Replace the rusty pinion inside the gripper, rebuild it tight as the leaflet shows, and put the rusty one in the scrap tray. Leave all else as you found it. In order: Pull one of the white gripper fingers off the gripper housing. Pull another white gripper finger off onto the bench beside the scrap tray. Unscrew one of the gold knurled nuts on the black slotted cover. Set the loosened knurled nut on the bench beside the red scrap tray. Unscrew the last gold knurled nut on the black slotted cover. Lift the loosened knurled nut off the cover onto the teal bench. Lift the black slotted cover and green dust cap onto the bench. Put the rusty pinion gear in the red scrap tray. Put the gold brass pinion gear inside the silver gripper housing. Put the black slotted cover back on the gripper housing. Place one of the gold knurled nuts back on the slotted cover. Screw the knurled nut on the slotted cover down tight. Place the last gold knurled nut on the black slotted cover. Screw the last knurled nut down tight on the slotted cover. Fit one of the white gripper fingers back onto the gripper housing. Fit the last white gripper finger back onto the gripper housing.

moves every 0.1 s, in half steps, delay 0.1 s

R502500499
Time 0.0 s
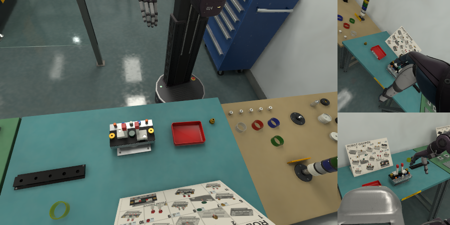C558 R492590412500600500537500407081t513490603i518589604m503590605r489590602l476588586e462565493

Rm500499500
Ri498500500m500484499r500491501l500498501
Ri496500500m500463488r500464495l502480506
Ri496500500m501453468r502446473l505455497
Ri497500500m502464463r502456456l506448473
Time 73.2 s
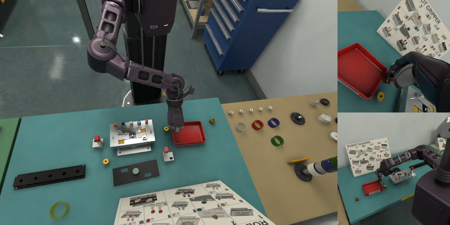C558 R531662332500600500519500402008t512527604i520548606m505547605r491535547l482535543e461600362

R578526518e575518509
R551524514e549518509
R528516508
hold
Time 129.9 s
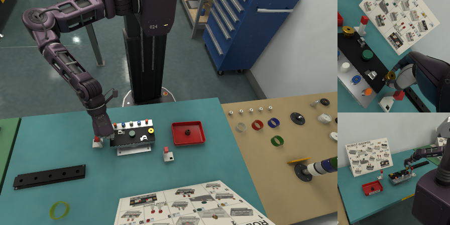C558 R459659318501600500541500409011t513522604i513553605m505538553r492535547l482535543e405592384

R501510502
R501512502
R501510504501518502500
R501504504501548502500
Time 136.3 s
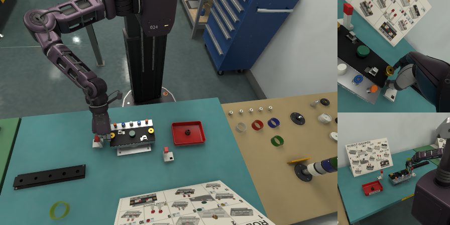C558 R455662317501600500519500402016t513520605i513560605m505537562r492534555l482533550e405593384

R563498485t499500500i500498500
R563498523
R536498551t508505500
R486500545t508508499
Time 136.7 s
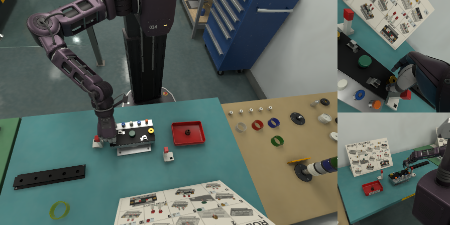C558 R464662319500600500519500402017t511518605i513559605m505537562r492534555l482533550e409593381

R441500518t502502500
R441500482
R465502453e511494488
R518498458
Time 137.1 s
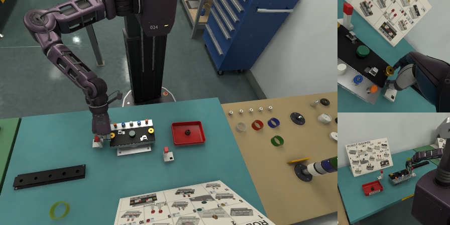C558 R455662317501600500519500402015t513520605i513560606m505537562r492534555l482533550e405593384

R562496483
R562498521
R536498551t508505500
R487498544t508509499
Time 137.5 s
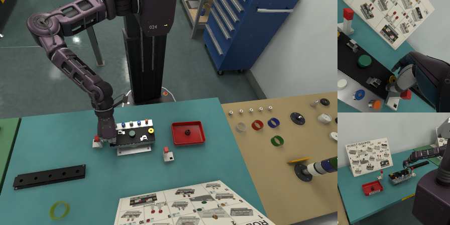C558 R464662319500600500519500402017t512518605i513559606m505537562r492534555l482533550e409593381

R441500518t502502500
R441500482t499500500
R466502455
R518498460i500495499e532492468
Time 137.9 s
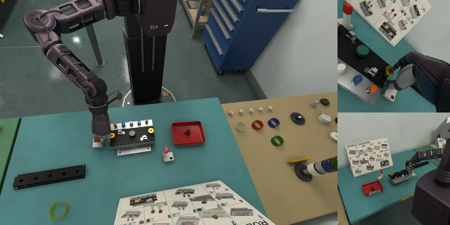C558 R455662317501600500519500402015t513520605i513560606m505537562r492534555l482533550e405594384

R563498485i500499500
R562498521
R534498552t509505500
R486498545t509509500
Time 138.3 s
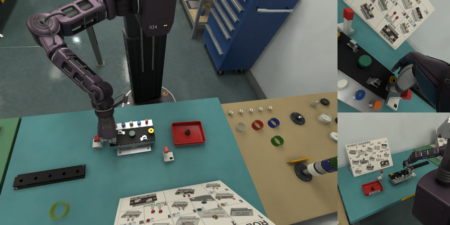C558 R464662319500600500519500402017t511518605i513559606m505537562r492534555l482533550e409593381

R443498517t502503500
R443498481t499500500
R465502453
R518498458i499494499
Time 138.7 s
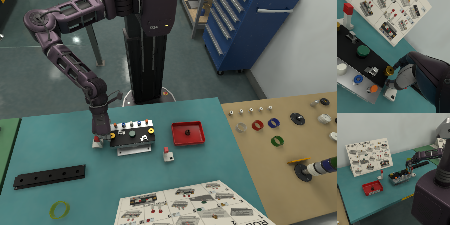C558 R455662317500600500519500402015t513520605i513560606m505537562r492534555l482533550e405593384

R563498485i500499500
R563498523e521494480
R536498551t508505500
R486498545t508508500
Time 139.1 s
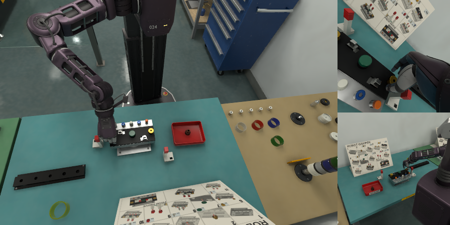C558 R464662319500600500519500402017t511518605i513559606m505537562r492534555l482533550e409593380

R441500520t502502500
R440500491
R462502475i499493499
R492500477i499492499
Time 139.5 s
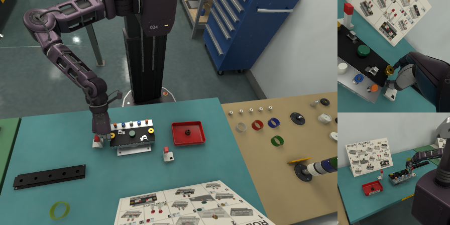C558 R455662319501600500519500402016t513520605i513560606m505537562r492534555l482533550e404593385

Ri500498499
hold
Ri500501500
hold
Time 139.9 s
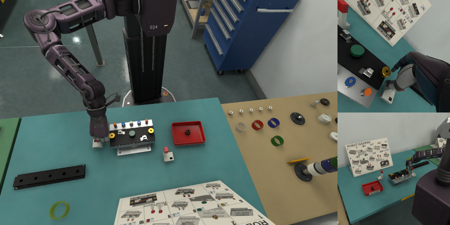C558 R455662317500600500519500402015t513520605i513558605m505537562r492534555l482533550e405593384

R502498499
R504498486
R514498478
R543500490
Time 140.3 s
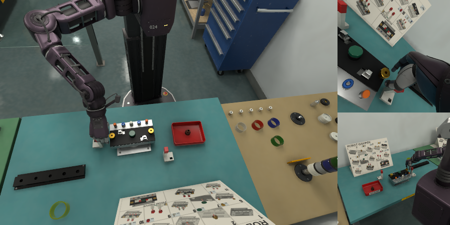C558 R456662315500600500519500402015t513520605i513559605m505537562r492534555l482533550e407593382

R563500511
R549498538
R515496552t510508500
R463500534
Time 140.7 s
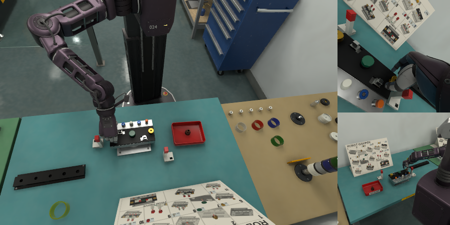C558 R464662320500600500519500402016t512519605i513559605m505537562r492534555l482533550e408594381

R435500501t501501500e466494530
R451500466t499500500
R488500453i499492499
R542498469
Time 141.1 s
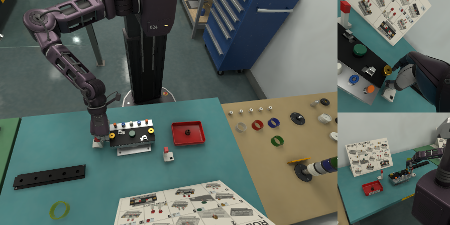C558 R455662316501600500519500402015t513520605i513559605m505537562r492534555l482533550e406593383

R568498502i500499500
R551498538
R513496552t511507500
R460500532
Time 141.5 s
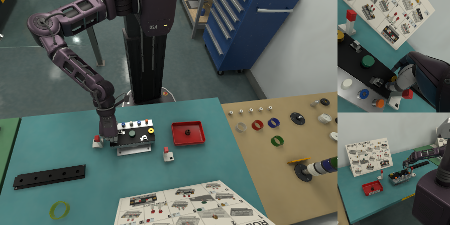C558 R463662320500600500519500402016t512519605i513559605m505537562r492534555l482533550e408593381

R437500500t501501500
R452502465
R490502453t499500500i499492499e522494478
R543498471i500498499e538490464
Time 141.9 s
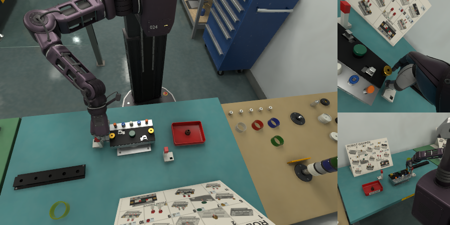C558 R455663316501600500519500402015t513520605i513559606m505537562r492534555l482533550e406593383

R568496502
R549496538
R513496552t510508500
R461500534
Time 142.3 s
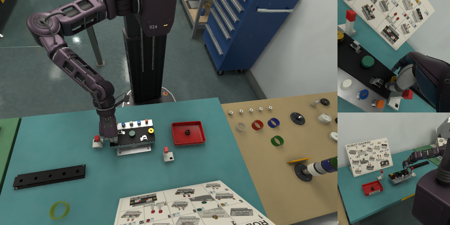C558 R463662320500600500519500402016t512519604i513558605m505537562r492534555l482533550e408593381

R437500500t501501500
R452502463t499500500i499498500
R488502453
R543498471
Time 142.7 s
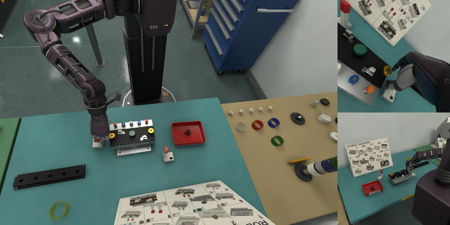C558 R455662316501600500519500402015t513520604i513559605m505537562r492534555l482533550e406593383

R568498502
R551496538t504502500e506498494
R513496552t511508500e479494518
R461500534t504505500
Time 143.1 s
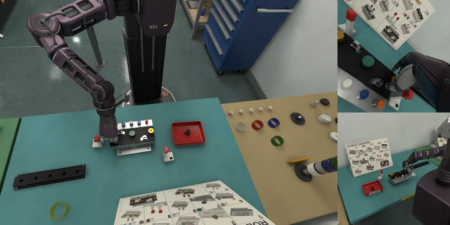C558 R464662320500600500519500402016t512519604i513559605m505537562r492534555l482533550e408593381

R435500501t501501500
R450500464t499500500
R488502451i499492499
R542498469
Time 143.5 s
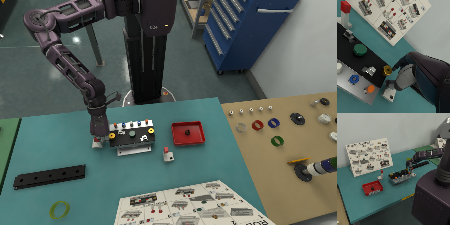C558 R455662316501600500519500402015t513520604i513559605m505537562r492534555l482533550e406593383

R568498502i500499500
R551498540
R516496554t513505501
R463498534t507505500
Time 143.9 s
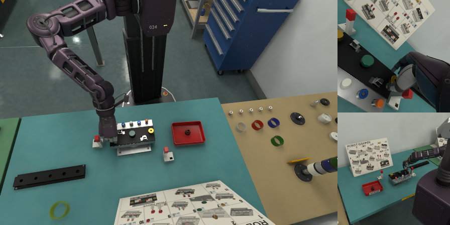C558 R463662320500600500519500402016t512519604i513559605m505537562r492534555l482533550e408593381

R435500503t502501500
R449502481t499500500i499498500
R477502476501498502500i499492499e504494494
R512498485500484500500e511492488
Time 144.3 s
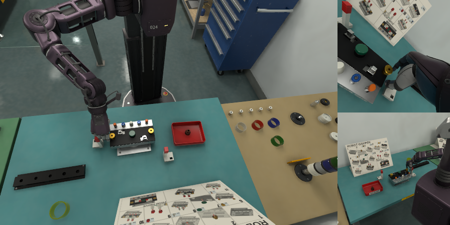C558 R455663318500600500519500402015t513520604i513559606m505537562r492534555l482533550e405593385

R528498497500470500500i500499500e508492491
R527500504500466500500
R516500505498470501500
hold
